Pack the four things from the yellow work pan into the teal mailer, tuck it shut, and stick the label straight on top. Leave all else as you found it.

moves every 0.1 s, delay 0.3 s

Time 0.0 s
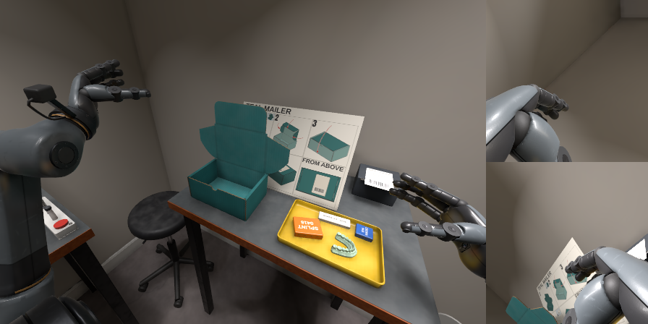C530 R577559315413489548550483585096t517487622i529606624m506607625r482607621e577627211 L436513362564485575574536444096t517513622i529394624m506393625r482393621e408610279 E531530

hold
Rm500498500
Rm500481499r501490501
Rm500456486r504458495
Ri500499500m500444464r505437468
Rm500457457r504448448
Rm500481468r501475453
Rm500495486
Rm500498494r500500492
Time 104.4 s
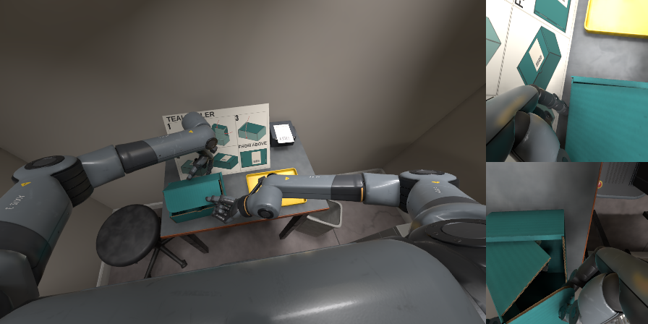C557 R473651307407504537491594466000t512539623i524550624m506545563r486543557e598591289 L458662339462570440464429440068t517513622i528402625m506456575r487460567e412580289 E491557

R499504499495501499500t506490500i501514500m500500506r500499505 L500500498500500499500
R500504499495501499500t507483500i502518500r500497506e497497506
R500504499495501499500t506483500i501513501m500500506r500498507e497497506 L500500498500500499500
R500504499494501498500t505487499m500500505r500499505e497497505 L501500498500499499500
R500503499492502498500t504493499i500501500m500499505r500500504e496497506 Li499504501
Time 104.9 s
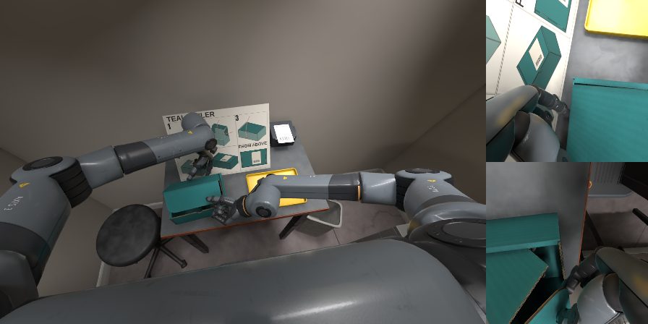C557 R473654306408510538493591458004t514531623i525559624m506544566r487542558e597591289 L458662339463571440464430439066t517513622i528405626m506456575r487460567e412580288 E491557

R499502499489503498500t504498500
R499501500486503497500t504501501 L500500499500500499500i500503500
R499499500484503496500t503504501m500500501 L500500499501499499500i500502500
R499499500483503495500t503506501 Li500501500
R499500500482504495500t503508500
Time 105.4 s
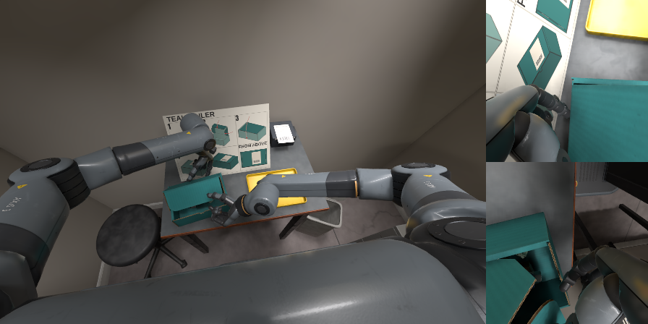C557 R473656305410519539494583445030t517511622i526571625m506543574r487540566e595590293 L458662338465572440464430438066t517513622i528406627m506456575r487460567e411580288 E491557

R498500501481504495500t503508500 L500500499501499499500
R498501503481503495500t502508500 L500500498502497498500e494497498
R498503503483503496500t502506500 L500501498503496497500i500501500
R497506503484503496500t501504500 L500501497504495496500
R498510502488502497500 L499502495507493495500i500499500
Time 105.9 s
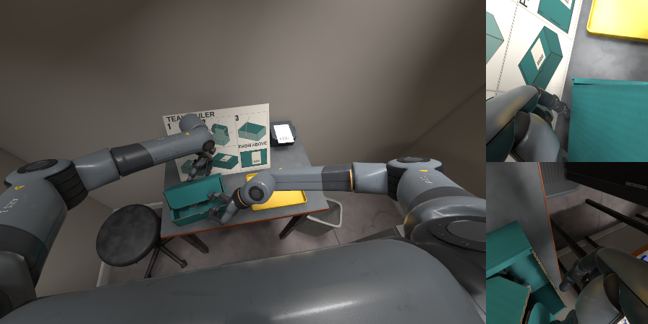C557 R473656305414537536496565424024t518517623i526571625m506544575r487540567e593589295 L458662338466573441464432436066t517513622i528406626m506456575r487460567e410580287 E491557

R499512500493501498500 L499503494510492494500t501499501
R500516496t500498501 L499504493511492493500
R501518494501500500500t499496501 L499504492512492493500t502497501i501494499
R501516493506500501500t499495501 L498505491513493493500i501491498
R501512494509500502500t498495501 L499507491514494492500i501491498
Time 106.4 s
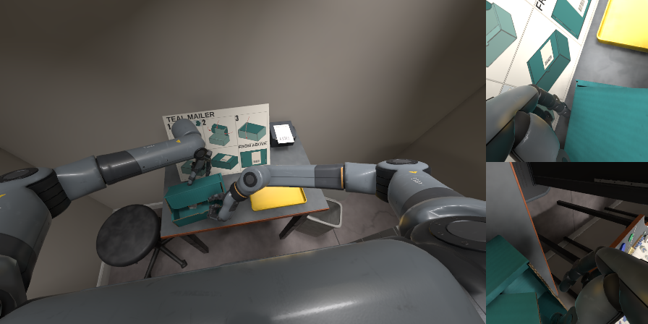C557 R472661305419550529497546411016t519525623i526571625m506544575r487540567e589592295 L458663337478581446467442426068t516515621i528405626m506456575r487460567e402580281 E491557

R501509493510500502500t498494501 L499508491515495492500t502497501
R502505492511500502500t498493500 L499508492515495493500t502496501
R506500491508500501500t498493500 L499508493514496494500
R511496489504500501500t498492500 L499508494513498494500
R518494490501500500500 L500507496512498495500
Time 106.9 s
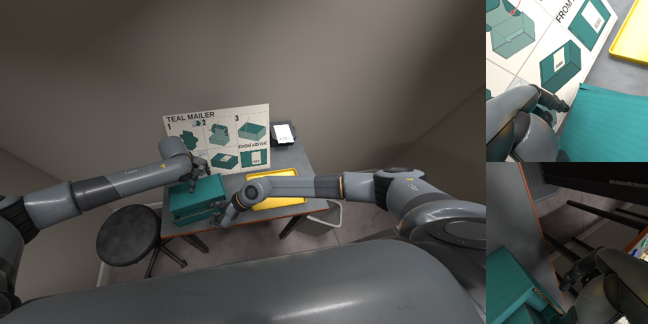C557 R473669301417544535496556418017t518523624i526571625m506544575r487540567e590595292 L458666334497594467471468410072t516514621i529396624m506456575r487460567e391584265 E491557

R526493493499500499500t500502500i500498500 L500506497511498496500t502499501
R535495505498501498500t501506500i500496500 L500502498508499497500t502499500
R543497518497501498500t501507500 L500498500506500498500
R549500531496501497500t501506500i500497500 L499491502
R552502540495502496500t500501500i500500501 L499485503502501500500t500490503i500503501
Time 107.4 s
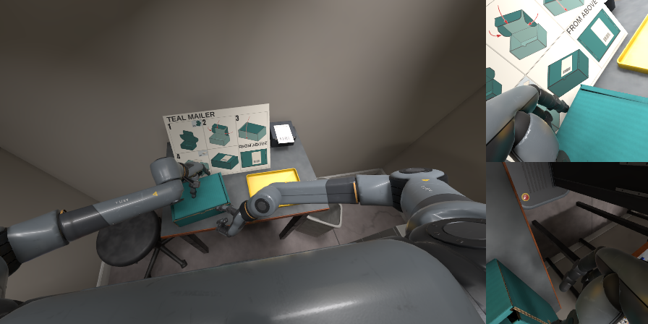C557 R481667297417542537495561421024t516517624i526571625m506544575r487540567e597591290 L458668333505599486473488404069t517512622i529396624m506456575r487460567e389588255 E491557

R553503544496502497500t500506499i499494499m500500499r500500499 L497483503503504501500t498486502i499509501
R552502545498502500500t500502500i500499500m500501500r500501500 L496485502504508502500t498483501i499512500
R550500547502503503500t500507499i499493498m500500499r500500499 L494488500506512503500t499489500i499510500
R548499548505504505500t500500501i500502500m500500501r500500501 L494491499508515504500t500492499
R548499549506504507500t500499500 L494493498508517505500t500490500i500506499
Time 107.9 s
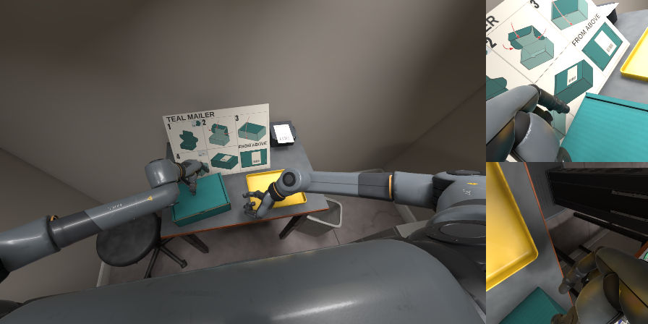C557 R506667313421550536497555417014t517525624i525566625m506544575r487540567e609582283 L458663333506600492470494405059t518504624i528400625m506456575r487460567e386586253 E491557

R547498550507504508500 L493493498508517505500t500487500i499510500
R546498550508504508500 L492493499508516505500t500489500i499510500
R546499549508505508500 L493494499508516504500t500492500i499511500
R543501546509508509500 L493493499508517504500t500494500i499511500
R539504543510513509500 L493494498508517505500t500494500i499512500
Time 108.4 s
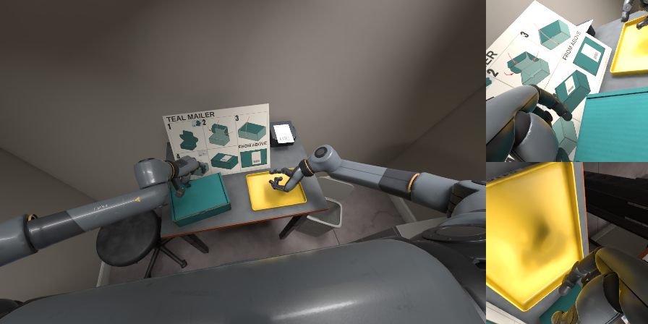C557 R535666342419537545485560422011t517527623i525566624m506544575r487540567e612584277 L454657334497600507443504418030t517483624i527417625m506456575r487460567e381577251 E491557

R534508537511519509500 L492493498508516505500t500492500i499513500
R529511533512524509500 L492494497508516504500t500495498i499508498m500500499
R525512529512526509500 L493493498508516504500t500500499i500503500m500501500
R523512527511526508500 L492493498508516505500t500501500i500503500m500501500
R517510521508520506500 L492494499508516504500t500491498i499511497m500500499r500500499
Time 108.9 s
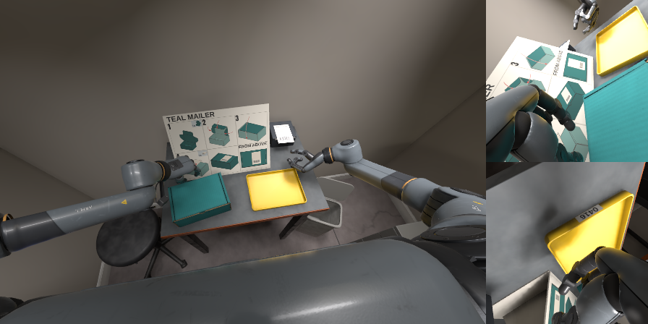C557 R556667366427514567458568439012t517526623i525566624m506544575r487540567e605594275 L450653333493597524421509440011t517473624i525434625m506456575r487460567e378569250 E491557

R510508514505514504500 L493495499507515504500t500501501i500501500m500499500r500500501
R504504507 L495496499505511503500t500499500i500501500r500500501
R501501502501503501500 L497497499503507502500t501494498i500505498m500500499r500500498
R500500500 Lt500500501i500497501m500500501r500500499
Lr500500501
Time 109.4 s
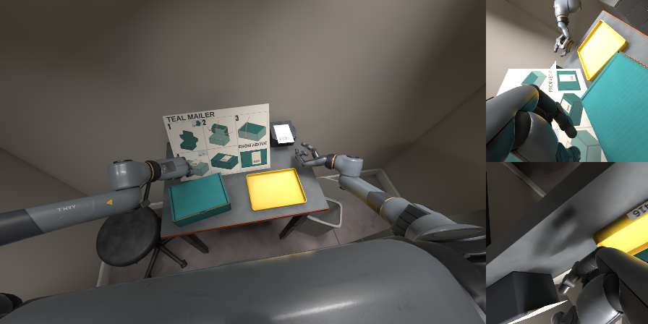C557 R566671378452496588435568468012t517526623i525566624m506544575r487540567e597603272 L446650333494592539407509464002t517468622i524443623m506456574r487460566e376562250 E491557

L500500500500500500500m500500501r500500501
Lt500501500i500498500
R499500500
R496501499
R492502499499500500500
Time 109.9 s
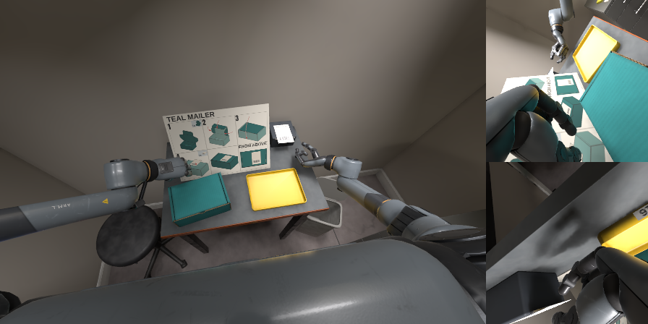C557 R566671379454494589433568470012t517526623i525566624m506544575r487540567e597604271 L446649333495591542405508471007t517470624i525437625m506456575r487460567e376559251 E491557

R489502499499501500500
R489502500
hold
R498500500
hold
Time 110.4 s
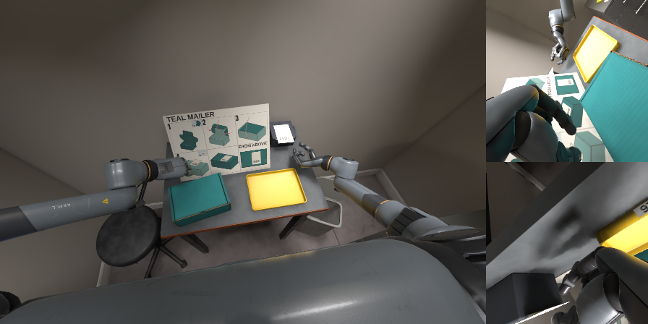C557 R563672378455495589433568470012t517526623i525566624m506544575r487540567e596605270 L446649333495591542405508471007t517470623i525438625m506456575r487460567e376559251 E491557

hold
R498500503
R496499508
R493499513 L499500500
R493500516
R492500517
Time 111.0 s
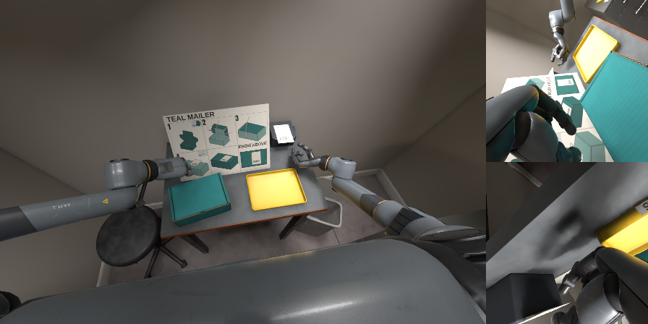C557 R561672380455495589433568470012t517526623i525566624m506544575r487540567e595605271 L446649333495591542405508471007t517470623i525438625m506456575r487460567e376559251 E491557

R493499515
R495499510
R497500506t500503500i500499500
R499500503t500505500i500497500
hold
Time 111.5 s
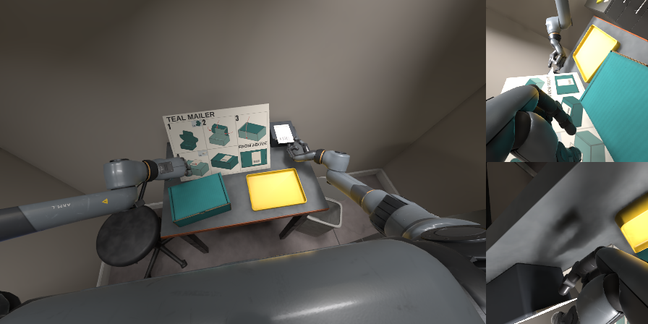C557 R558672388455495589433568470012t517526623i525566624m506544575r487540567e589605279 L445649333495591542405508471007t517470623i525438625m506456575r487460567e376559250 E491557

Rt500504500i500497500
Rt500503500i500497500
Rt500503500i500497500
Rt500503500i500496500
Rt500503500i500496500
Rt500504500i500496500
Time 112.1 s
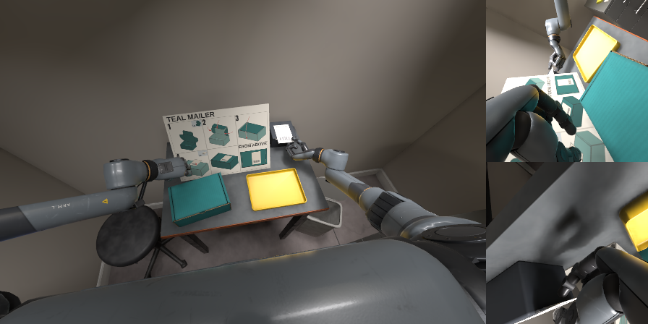C557 R557672388455495589433568470003t517533623i525561625m506544575r487540567e588605280 L445649333495591542405508471007t517470623i525438625m506456575r487460567e376559251 E491557

Ri500496500
Rt500504500i500496500
Rt500504500i500496500
Rt500504500i500496500
Rt500501499i500499499
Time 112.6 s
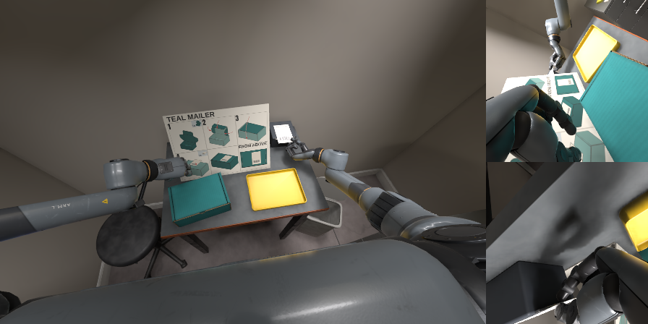C557 R557672388455495589433568470000t517538623i524555625m506544575r487540567e588605280 L445649333495591542405508471007t517470623i525438625m506456575r487460567e376559251 E491557

Rt501505498i500495498m500500498r500500498
Ri500495497m500500497r500500497
Rt501506498
R500497499i500495498m500500497r500500497
R500493498t501506498m500500497r500500497
R501488496m500500497r500500497
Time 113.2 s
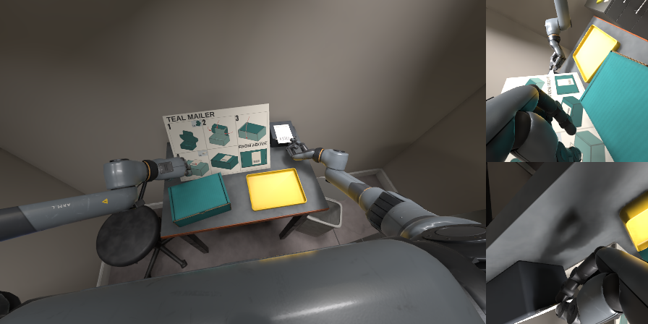C557 R557672389455495589433568470000t517540623i524552624m506544573r487540565e588605280 L445649333495591542405508471007t517470623i525438625m506456575r487460567e376559251 E491557

R501483493t502507498i500494498m500500497r500500497
R501477489t501505499i499496499m500500497r500500497
R501473486500499499500t501504499m500500497e531486480
R498473479500498498500t501505498m500500497r500501498
R493475472501496497500t502507498i500493497m500500497r500501498
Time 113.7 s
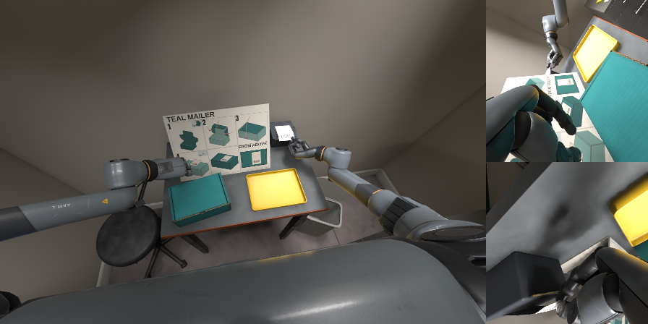C557 R557666387455496589433568470000t517541623i524552624m506544569r487540560e594604276 L445649333495591542405508471007t517470623i525438625m506456575r487460567e376559251 E491557

R487479462501493495500t502508497
R482482456501490493500t502509497i499491496m500501498r500501499
R480485452502489491500t502511496i499490495
R478486451502489491500t503512496i499488495r500501499
R476486452500491493500t503512495r500501499
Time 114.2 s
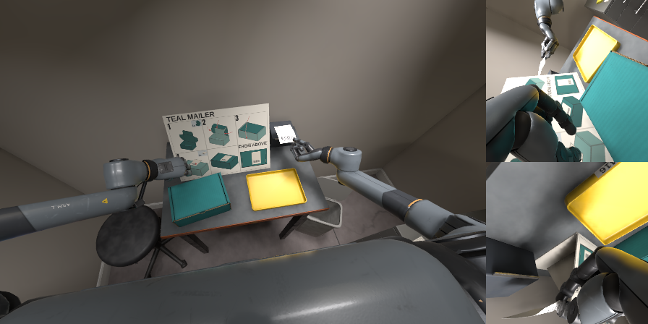C557 R553652369447499585442573465000t516541623i524551624m506544564r487541557e613592261 L445649333495591542405508471007t517470623i525438625m506456575r487460567e376559251 E491557

R472487455498496495500t503513495
R465489459494505498500i499488494
R458490463490512502500
R455492468489514504500
R455496474490513505500
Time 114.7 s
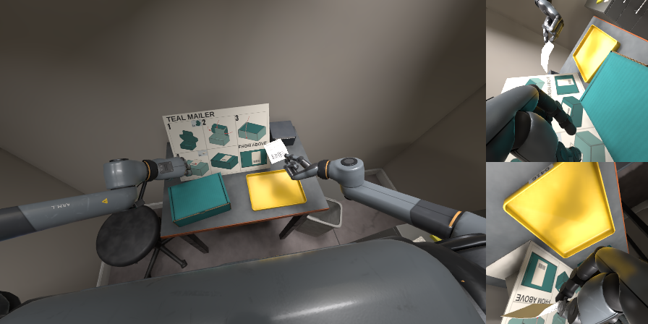C557 R538645344441508581453578459000t516542622i524551624m506545563r486543556e622579252 L445649333495591542405508471007t517470623i525438625m506456575r487460567e376559251 E491557

R458501480493506505500
R461505484496499504500
R462507485498495503500
R462508486498495503500
R463508486498494503500
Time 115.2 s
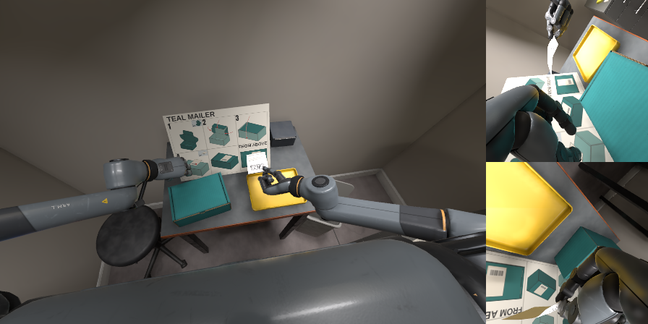C557 R518644331455516588441568457000t516542622i524551624m506545563r486543556e621578259 L446649333495591542405508471007t517470623i525438625m506456575r487460567e376559251 E491557

R462507486499494503500
R462507486499494503500e481520512
R462507487498494503500e480519512
R463507486498494503500e479518513
R463507486498494503500e478518513
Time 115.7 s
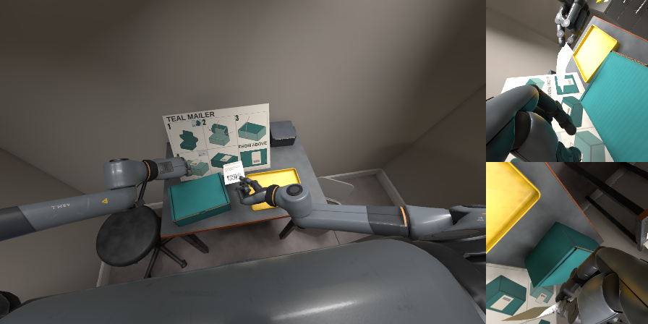C557 R497647324446515583441564450000t516542622i524551624m506545563r486543556e613588268 L445649333495591542405508471007t517470623i525438625m506456575r487460567e376559251 E491557

R464507487499495503500e477517512
R467506488499495503500e478515510
R475504491499496502500t505513496e483511507
R484503494499497501500e489506505
R492502497e494503503
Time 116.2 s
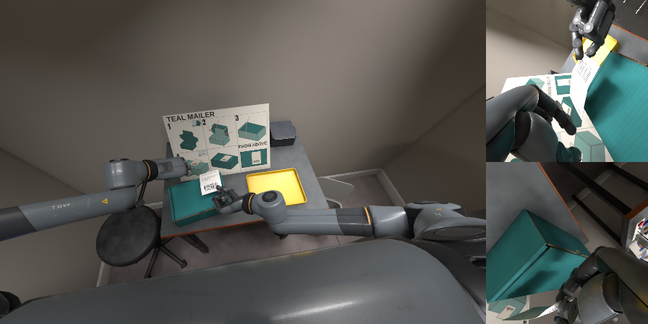C557 R477651316437513576443559443000t516542622i524551624m506545563r486543556e601599274 L445649333495591542405508471007t517470623i525438625m506456575r487460567e376559251 E491557

Re498501501
hold
hold
R500501500 L505502499t500503500i500497500
R500502499 L511504499
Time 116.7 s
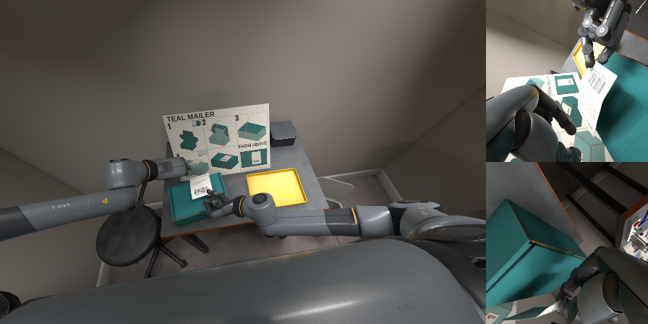C557 R471652314434513574444558440000t516543623i524551624m506545563r486543556e596602276 L445649333495591542405508471007t517470623i525438625m506456575r487460567e376559251 E491557

R501505499 L519507498
R501507499 L526510497
R501508499 L527512496500499500500
R501508499 L524512498500498500500e509526503
R502509497499499501500 L518513500500496500500e509525501
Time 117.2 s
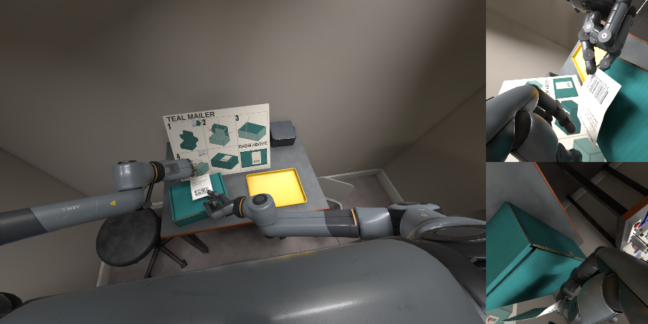C557 R471654314434513574445558440000t516543623i524551624m506545563r486543556e596603274 L453652332495591542405508471011t517473623i525435625m506456575r487460567e378566252 E491557

R502510496 L512514501500494500500e509525497
R501510496500500500500 L508514501501493500500e509525493
R501508497 L506514501501494500500e509523493
R501506497 L504513501500496500500
L502512500500497500500
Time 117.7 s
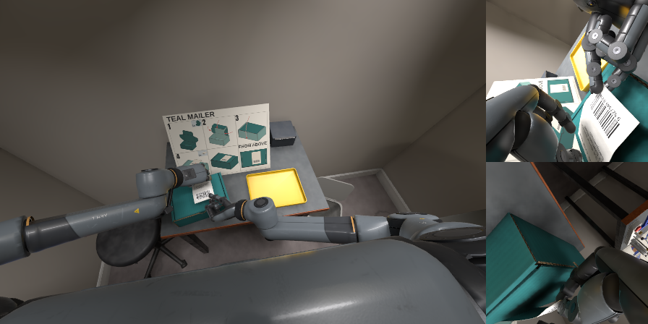C557 R472659312433513573445557440000t516543623i524551624m506545563r486543556e595606269 L462659332491591541408508463011t517473623i525435625m506456575r487460567e383579251 E491557

R500502500 L501512500
R500501501 L501511500
L499510500
R499499501 L498510500i500498501
L498510500
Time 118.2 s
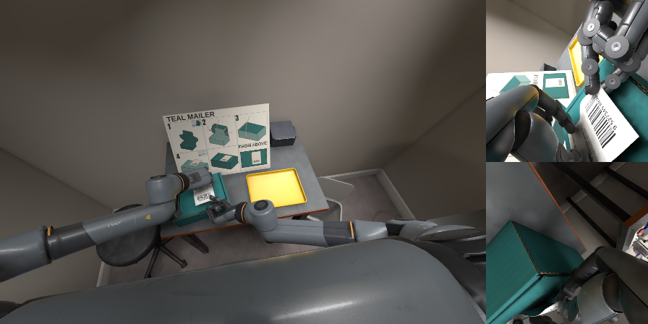C557 R472661312433513574445557440000t516543623i524551624m506545563r486543556e594608267 L463665333490591541409509458010t516473623i525436624m506456575r487460567e386586250 E491557

Li500497501
hold
Lt501499501i500496502
Lt502498501
Li501495502
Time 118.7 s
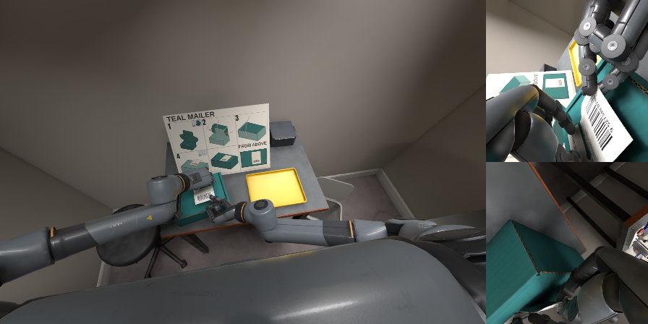C557 R472661312433513574445557440000t516542623i524551624m506545563r486543556e594607268 L463665333490590542409509458010t516473623i525437624m506456575r487460567e386587250 E491557

Li501494501
hold
Li500493501
hold
Rt504510496i499490496 Lt503499499
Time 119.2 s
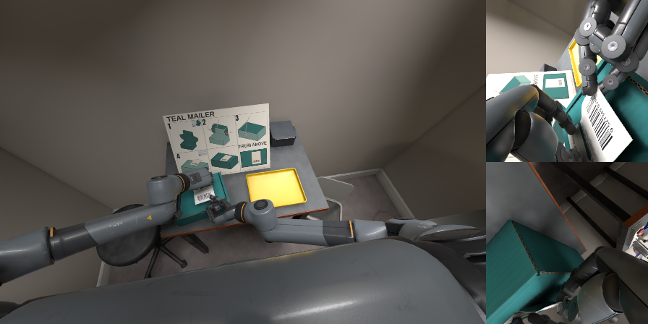C557 R472661312433513574445557440000t516542623i524551624m506545563r486543556e594607268 L463665333490590542409509458010t516472624i525437625m506456575r487460567e386587250 E491557

Rt502503499i500497499 Li501493501
Rt500499500i500501500 Li501493502
Rt500499500i500502500 Lt503499500
R500501502t500498500i500503500 Li501492502
Rt500498500i500503500 L498511500
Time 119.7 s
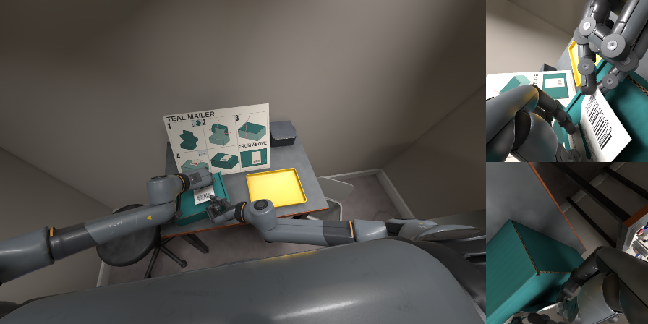C557 R472661312433513574445557440000t516541623i524551624m506545563r486543556e594607268 L463665333490590542409509459010t516473623i525436624m506456575r487460567e386587250 E491557

Rt501493500i501507500m500500502r500499502
Rt500488500i501514500m500499505r500499505 Li501491502
Rt501489501i502516501m500498507r500497506
Ri501514501m500499507r500498506
Ri501512501m500500506r500499505
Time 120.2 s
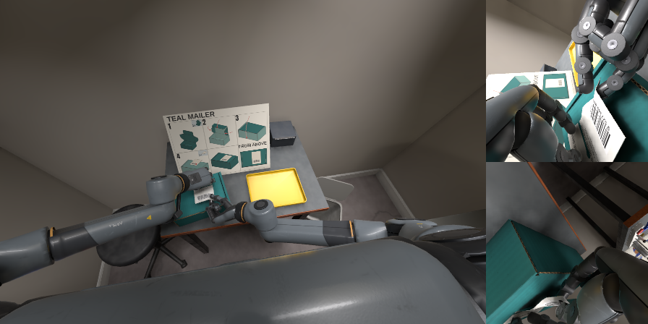C557 R472661312433513574445557440001t516534623i525559624m506545565r487542558e594608268 L463665333490590542409509459010t516472623i525436624m506456575r487460567e386587250 E491557

Rt500498500i501511502r500500504 Lt503500500i501490502
Rm500500503
R500502500
R501501498m500500501r500500501
R502500494 Lt504500501i501490502
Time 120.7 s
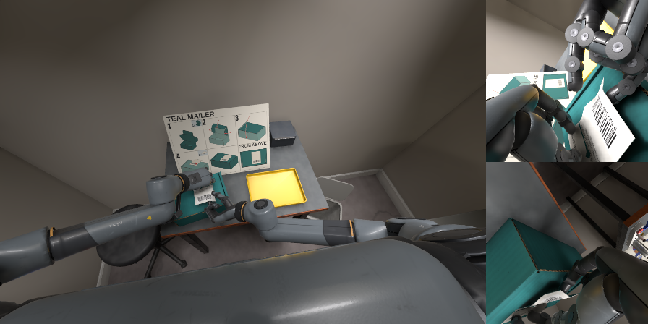C557 R472660313433513574444557440013t517527624i526569624m506544574r487540566e594607269 L463665333490590542409509459010t516472623i525436625m506456575r487460567e386587250 E491557

R504500490i500502501 L498510500i501489502
R506500486
R507499485i499496500 L499510501t504502501
R511499485i499493499 Li501490502
R517498486i499493499 L499509501
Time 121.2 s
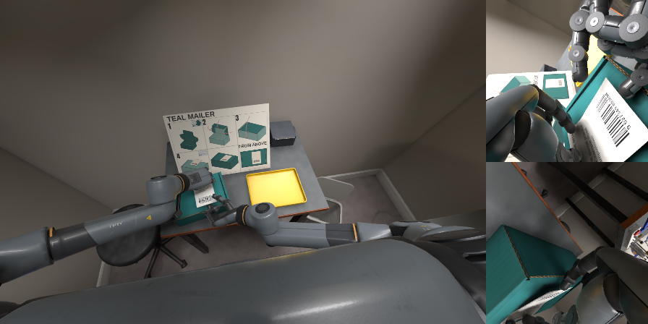C557 R473660309433513574445557440016t517526624i526574626m506543575r487540567e596607267 L463665333490590542409509459009t517471623i525435625m506456575r487460567e386587250 E491557

R526496492 L499504500
R534493498 L499499499t503503501i501492502
R539490503 L503494492
R541489505 L506491484i500503499
R540489505 L507497478t498500499i499508498
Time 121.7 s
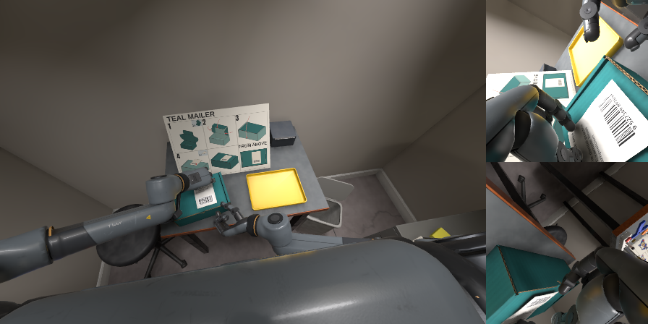C557 R485658301434513574445557440012t517526624i525566625m506543575r487540567e605602254 L463665332490591541409508458014t519472624i526427627m506456575r487460567e386586250 E491557

R536489504 L507507479t497499499i499508498
R525493504 L505512487
R513497503 L501512496
R505500503 L500509501i500501500
L498508501t501496499i500503499
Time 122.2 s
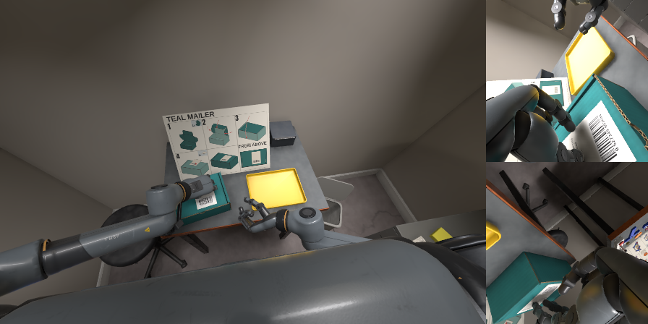C557 R503653304433514573445557439012t517526624i525566625m506543575r487540567e615591247 L466665324489591541409508458012t518473624i525433625m506456575r487460567e385587245 E491557

L498503500t501491498i499508498m500500497r500500498
L498498499t502485496i499513496r500500497
R499500501 L501492492t501489497m500500497
L505489484t500507502i501493502m500500502r500500502
L507497479i501488504
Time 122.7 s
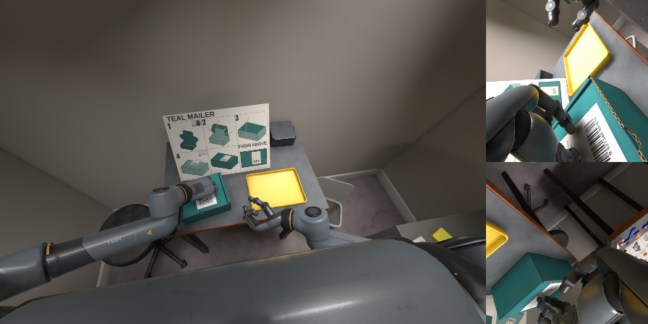C557 R505652304433513573445557440012t517526624i525566625m506543575r487540567e616590244 L466666323490591541409508458004t517468622i525439623m506456574r487460565e386589243 E491557

L507507480
L505512488
L501512497
L500508501
hold
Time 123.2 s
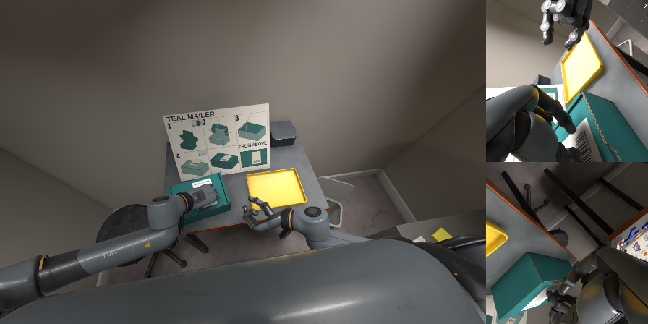C557 R505652304433513574445557440012t517526624i525566625m506543575r487540567e616590244 L469666315489591541409508458010t517472624i525435625m506456575r487460567e386590237 E491557

L498503500
L498497500i500497501
L495492499
L491489498i500499500
L489497496
L490506496i500501500
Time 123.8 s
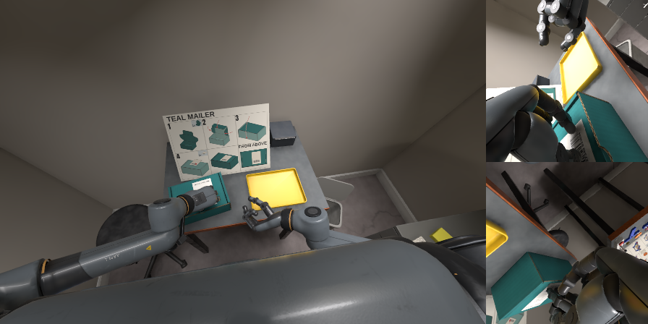C557 R505652304434513574445557440012t517526624i525566625m506543575r487540567e616590244 L469665314489591541409508458011t517473624i525434625m506456575r487460567e385589236 E491557

L494512498i500501500
L498512500
L500508500
L499507500
L499503500i500498500
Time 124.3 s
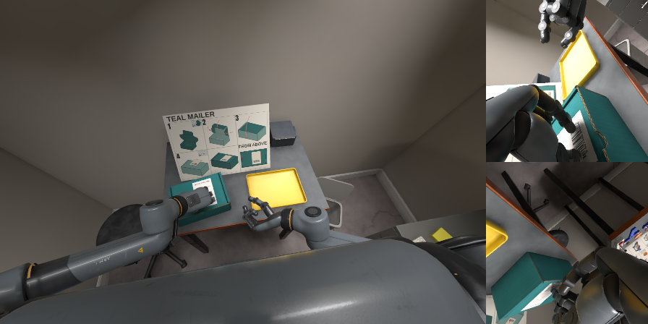C557 R505652304433513573445557440012t517526624i525566625m506543575r487540567e616590244 L464666313489591541409508458011t517473624i525435625m506456575r487460567e384588234 E491557

L498497501
L496492508
L494489517
L493496520
L493506519i500501500
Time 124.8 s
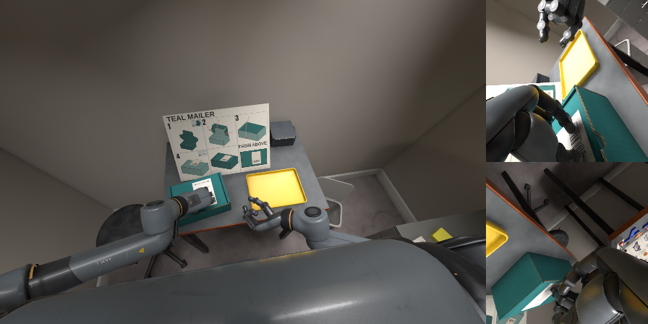C557 R505652304433513574445557440012t517526624i525566625m506543575r487540567e616590244 L464665313489591541409508458011t517473624i525435625m506456575r487460567e384588234 E491557

L496511512
L499511504
L500508500
hold
L498503499i500499501
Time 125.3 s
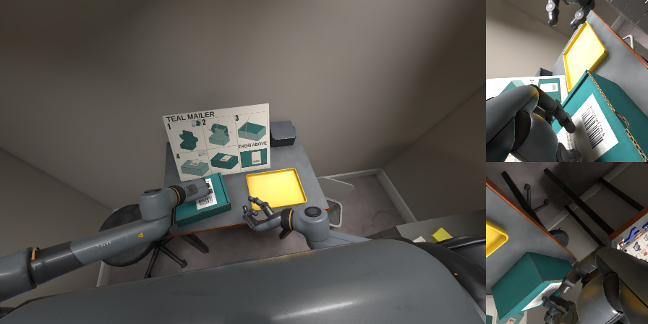C557 R505652304434513574445557440012t517526624i525566625m506543575r487540567e616590244 L461665322490591541409508458011t517473624i525435625m506456575r487460567e384586240 E491557

L498498501i500498501
L496492509
L494489517i500499500
L493496519
L493506519i500501500
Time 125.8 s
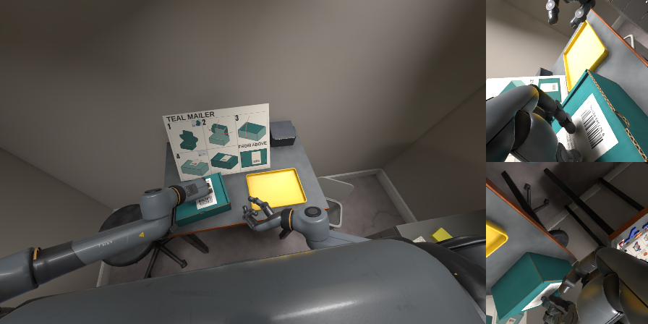C557 R505652304433513574445557440012t517526624i525566625m506543575r487540567e616590244 L461665322489591541409508458011t517473624i525435625m506456575r487460567e383586240 E491557

L496511512
L499512504
L499509499
R500500500 L498509499i500498500
Li500497500
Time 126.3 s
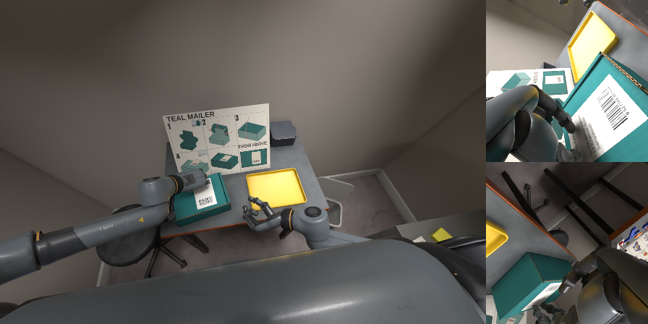C557 R505652304434513574445557440012t517526624i525566625m506543575r487540567e616590244 L458665331490591541409508459011t517473624i525435625m506456575r487460567e384584247 E491557

hold
hold
Li500497501
hold
Li500497501
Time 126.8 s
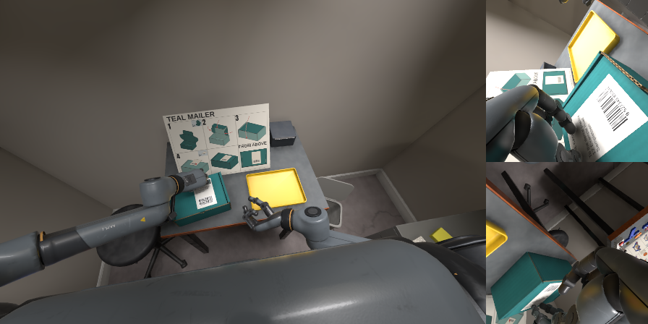C557 R505652304433513574445557440012t517526624i525566625m506543575r487540567e616590245 L459665332490590542409509459010t516473624i525436624m506456575r487460567e384585247 E491557

hold
Li500496501
Lt502500500
R500501503
Li500495501
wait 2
L498505500i500495502e500498502
L498500499
L497491499t502500501
L495482499500498500500t500503500i500493501
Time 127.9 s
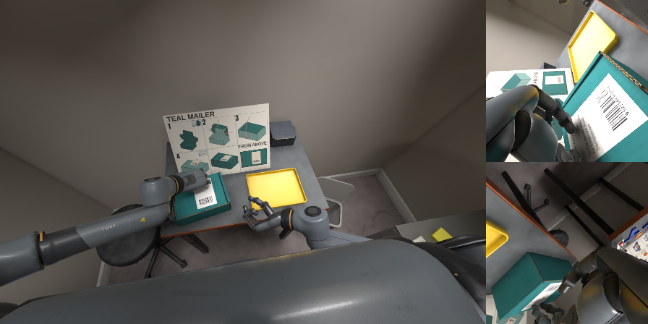C557 R505652304433513574445557440012t517526624i525566625m506543575r487540567e616590245 L459665332490590541409509459010t516472623i525435624m506456575r487460567e384584248 E491557

L486476495500493500500t499509500i501493499
L476477490500489500500t499511500i501493499
L466478487500485500500
L459479485500482500500
L457480485500481500500
